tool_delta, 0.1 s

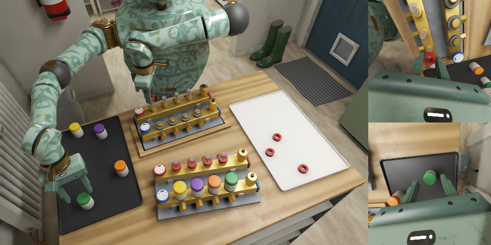R -341 683 297, 12 97 -22, -88 0 -48, 54. L -150 629 638, 0 100 0, -15 0 -99, 30. Base. Camera 767, -3 78 63, 100 4 0

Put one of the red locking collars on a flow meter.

R500500500 L500500503500500500490 B500500500
